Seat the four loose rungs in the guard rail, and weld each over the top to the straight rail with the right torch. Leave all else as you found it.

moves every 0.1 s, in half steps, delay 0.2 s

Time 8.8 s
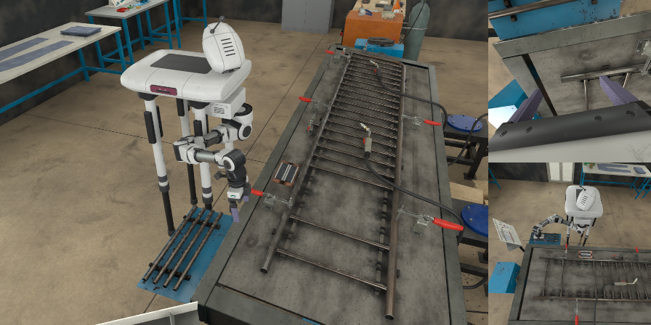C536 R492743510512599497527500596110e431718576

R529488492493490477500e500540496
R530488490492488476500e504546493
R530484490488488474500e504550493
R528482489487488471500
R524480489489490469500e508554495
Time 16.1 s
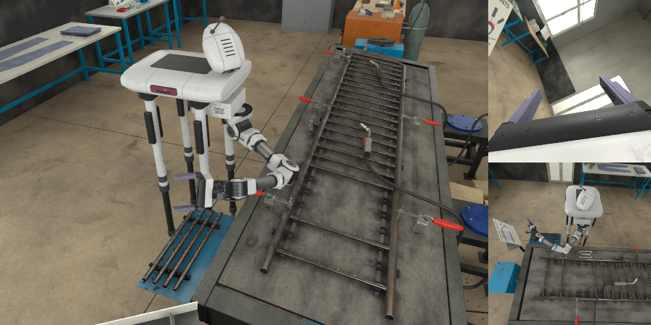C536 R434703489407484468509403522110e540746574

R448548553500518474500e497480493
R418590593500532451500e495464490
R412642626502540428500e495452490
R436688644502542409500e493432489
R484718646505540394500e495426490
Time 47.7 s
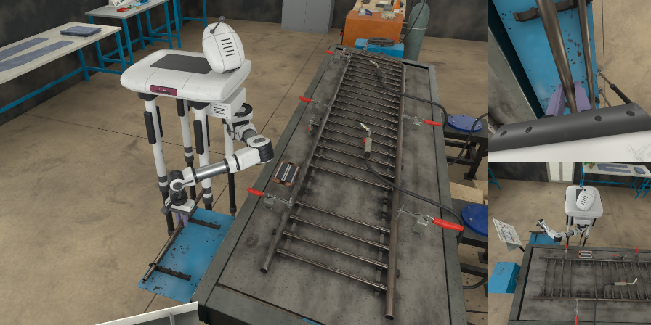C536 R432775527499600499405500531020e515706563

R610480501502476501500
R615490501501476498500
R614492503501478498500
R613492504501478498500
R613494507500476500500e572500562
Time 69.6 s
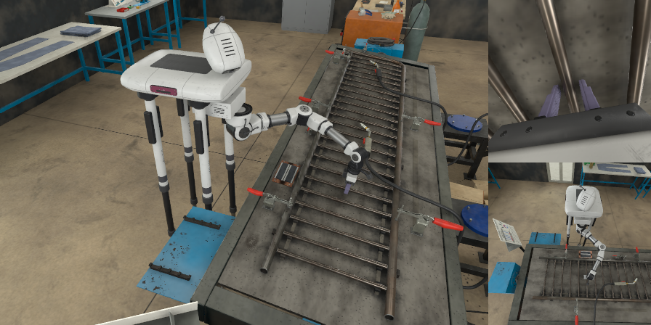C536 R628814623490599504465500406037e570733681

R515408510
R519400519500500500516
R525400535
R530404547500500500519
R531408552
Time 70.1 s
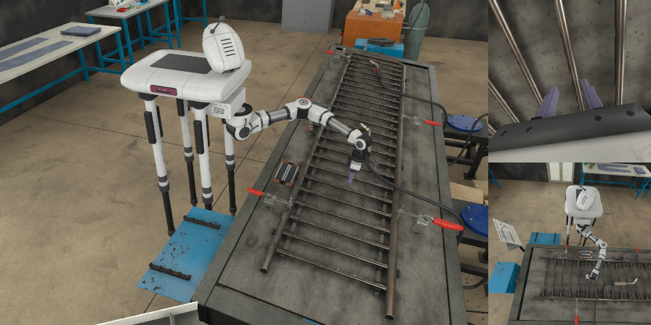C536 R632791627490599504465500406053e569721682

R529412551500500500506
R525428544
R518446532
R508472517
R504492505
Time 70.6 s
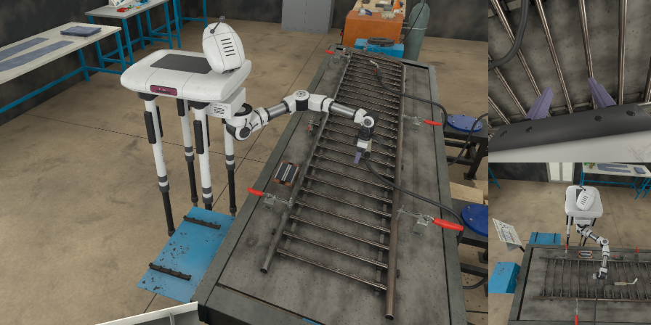C536 R639770639491599504465500406069e567712683

hold
hold
hold
B500502500
B501505500
B502510500
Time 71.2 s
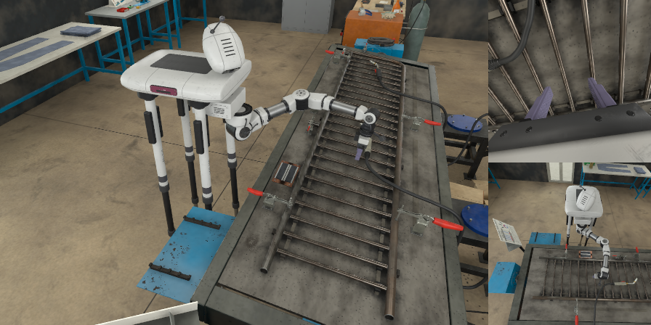C536 R640769640491599504465501406069e567711683

B502514500
B502518500
B503521500
B503525500
B504528500
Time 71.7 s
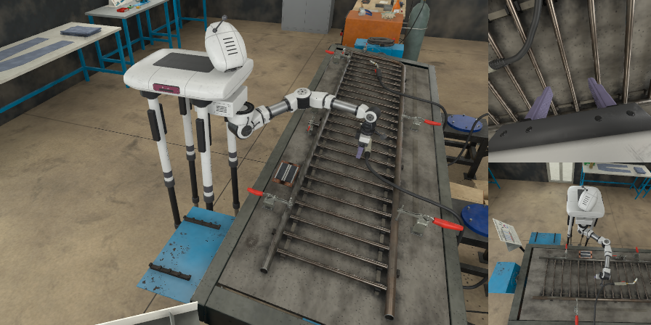C536 R643769646491599504465501406069e571711690

B504531500
B505533500
B505536500
B505539500
B505541500
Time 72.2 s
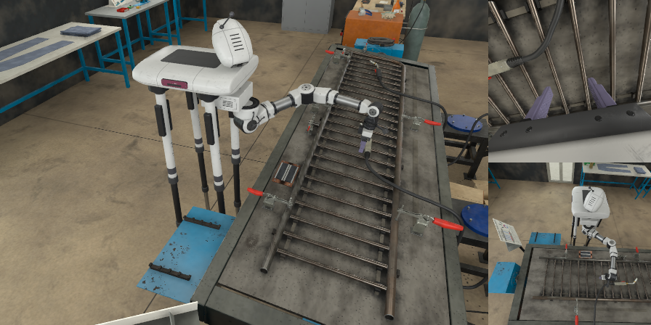C536 R651769662491599504465501406069e579711705

B506542500
B506543500
B506544500
B506545500
B507545500
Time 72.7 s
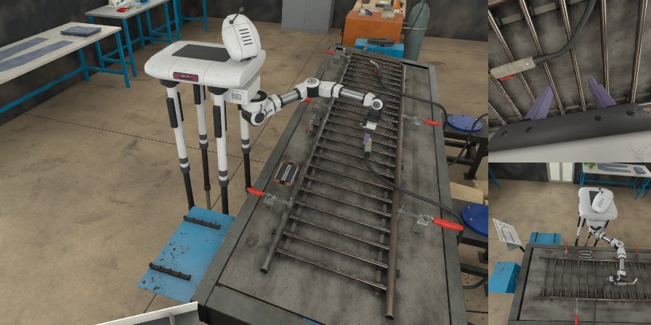C536 R662770683491599504465501406069e590711726

B507545500
B506545500
B506544500
B506542500
B505541500
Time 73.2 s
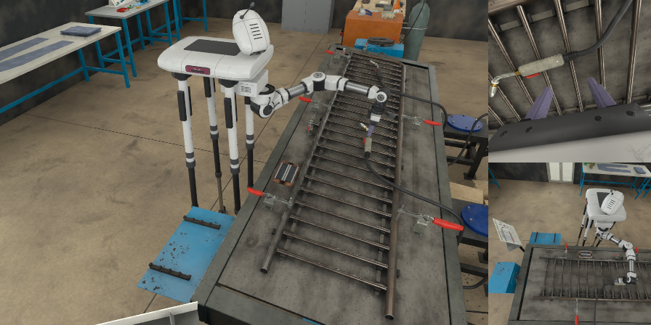C536 R673770702490599504465501406069e601711747

B505539500
B505537500
B505534500
B504531500
B504528500
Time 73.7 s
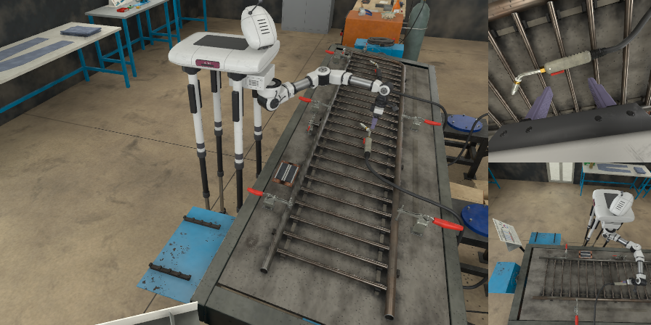C536 R683769721491599504465500406069e611711766

B504525500
B503521500
B502518500
R498498499 B502514500
B502510500
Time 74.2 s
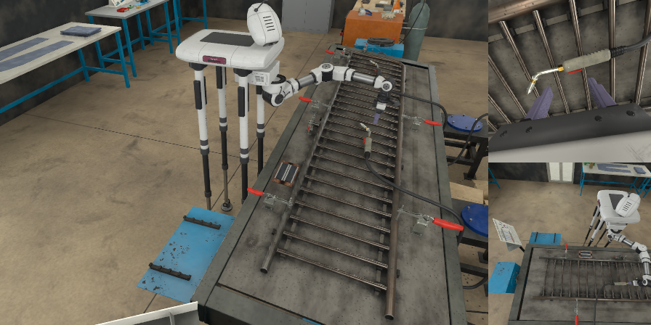C536 R689770733490599504465500406069e617711777

B501506500
hold
hold
hold
hold
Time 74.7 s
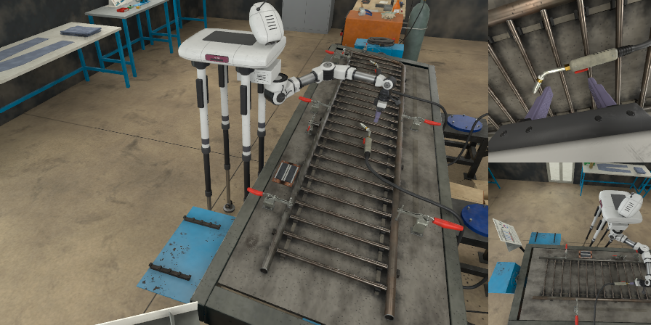C536 R691769736490599504465500406069e618711779

hold
hold
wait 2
R500502500499502502500
R496506500496506502500
R492512497493512507500e500502500
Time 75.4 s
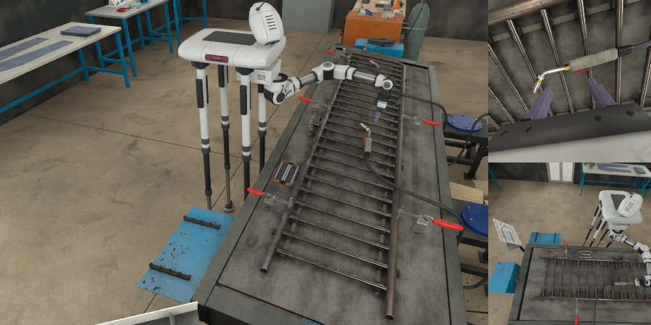C536 R691769736490599504464500407069e618712779

R489516498489518510500e500502500
R488518497484524511500e498504503
R483524497480530513500e501508503
R482526496474534515500e501510503
R482526496470538514500e502510501
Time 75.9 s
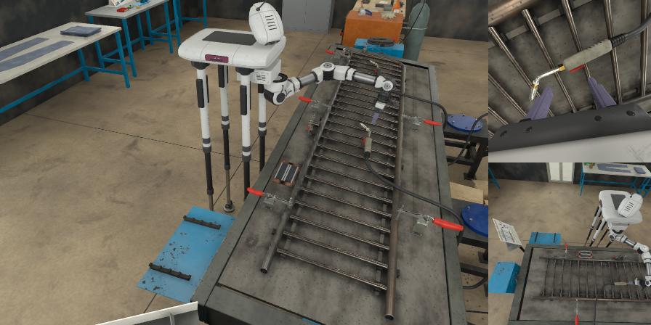C536 R688774736481598495448486416069e618713780

R482524496465540511500e499512506
R483522494460540508500e497512508
R485520493456540506500e501512503
R490518494453540499500e499512506
R493516493451538495500e499514506
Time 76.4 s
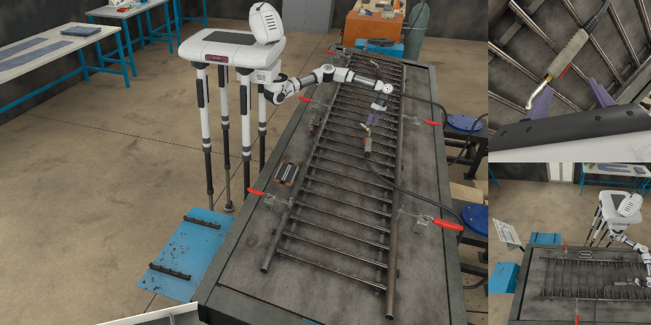C536 R683780734466590473425457449069e619716781

R496514495450536490500e501514506
R502510497450534485500e501514503
R506506499453530480500e499512506
R508502498455526477500e500514507
R512500500458522476500e500514504
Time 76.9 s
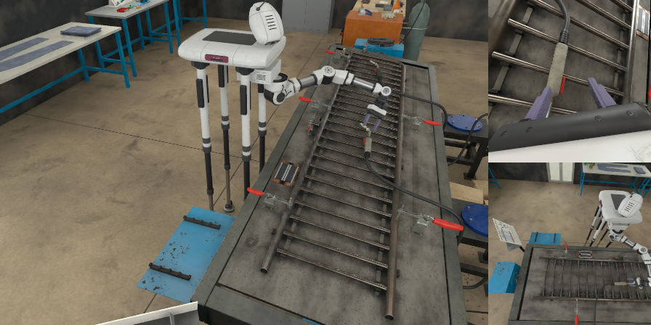C536 R682784733462576448411454497069e618719782

R513500501461518476500e501512503
R512500503467514477500e501508503
R513498506472512478500e498508503
R511498505478508479500e499506506
R510498504483506482500e500502504
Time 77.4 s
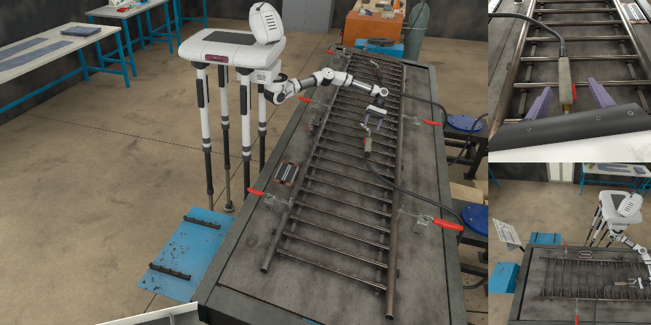C536 R686783734467564430405478524069e618722783

R508498503489504488500e500500500
R504500500494502494500
hold
R500500500
hold
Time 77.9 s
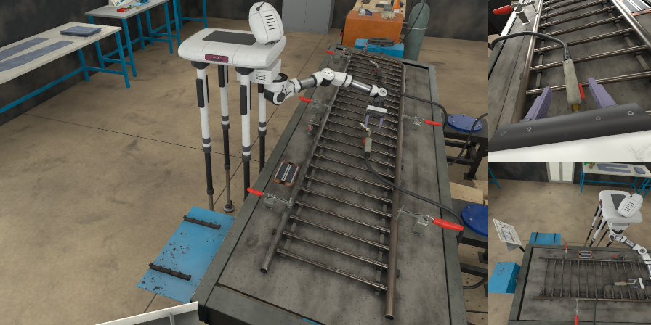C536 R687783734471560425405490529069e618723784

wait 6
R492524486
R486550470
R482570461
R481576462501500498500
R484570473
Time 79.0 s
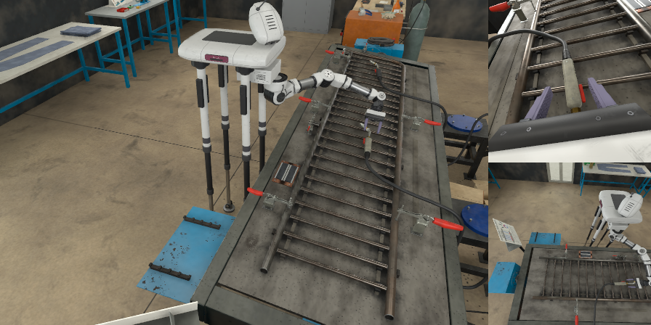C536 R685792729471560426405489529069e618726784

R489558488
R494548499
R497540501
R497524501
hold
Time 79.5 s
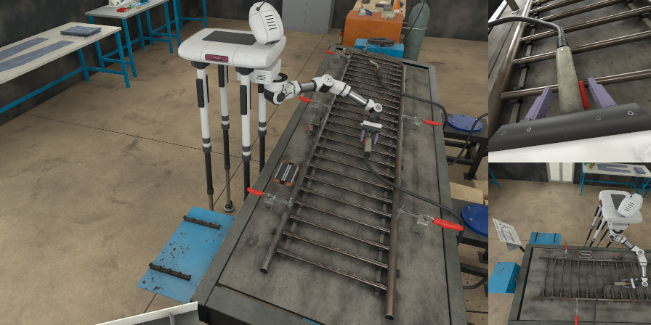C536 R682807725471560426405490529069e618734784

hold
hold
hold
hold
hold
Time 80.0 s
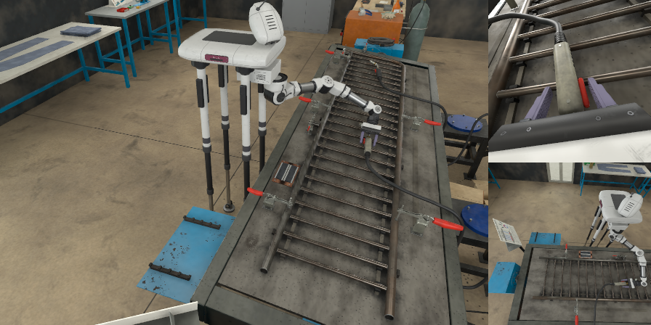C536 R682808726471561426405490529069e618735784

R500500500500500500460
R500500500500500500460
R500500500500500500460
hold
R500500500500500500460
R502500501500500500460
R500500500500500500490
R500500500500500500490
R500500500500500500490
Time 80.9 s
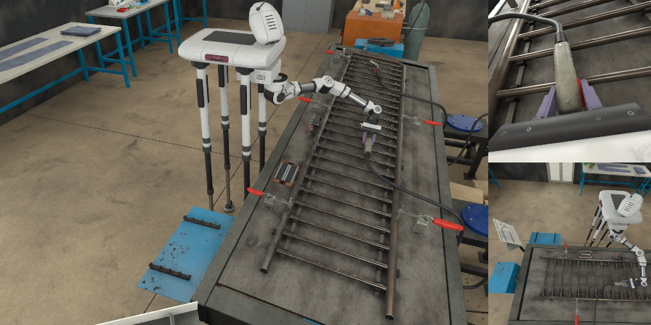C536 R682808725471561426405490529043e618735784

hold
hold
hold
hold
hold
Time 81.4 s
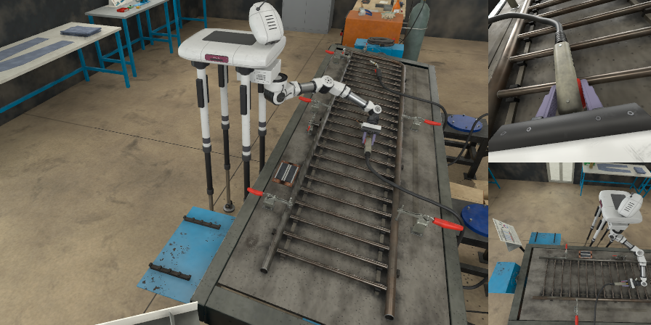C536 R682808725471561426405490529043e618735784

hold
hold
R503468499
R508434498
R511402497
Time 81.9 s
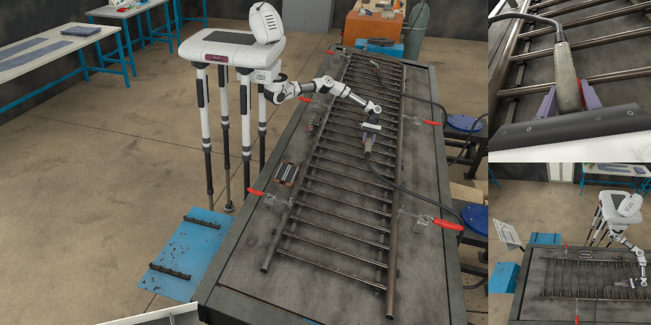C536 R682808726471561426405490528043e618733784

R509388496e496440502
R510382495e494436499
R507384488497496501500e492436502
R502392478502488501500e480428509
R495404466504480500500
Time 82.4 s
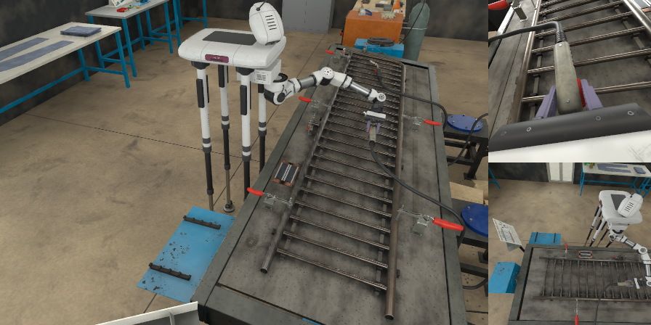C536 R685782724473562427404490527043e616716785

R489434458509474501500e467436522
R484462454509468501500e465454530
R481480455509466501500e468466529
R481486455509468501500e472474522
R481488455510468499500e476470511
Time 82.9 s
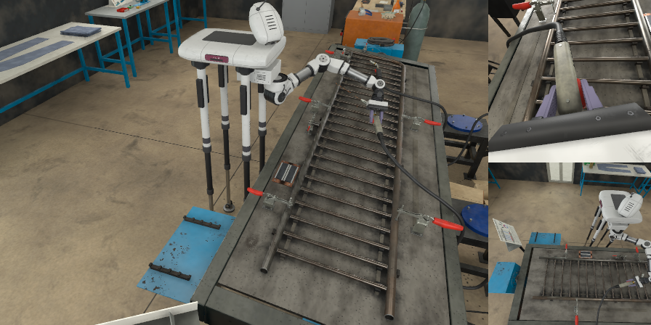C536 R683765714491570429401489501043e607699791

R482488453511468497500e478462501
R483486452512468496500e483456489
R484488450513468494500e487452475
R483488447514468492500e493458470
R484488446515470491500e501478475
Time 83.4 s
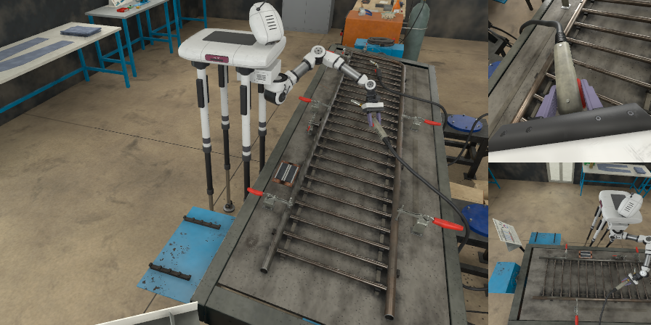C536 R678763701514579440405492469043e602686788

R488486443516472486500e511496479
R491486443517472485500e520506475
R492484441517472485500e526506462
R492484441518472483500e530504448
R493484439517474480500e533504436
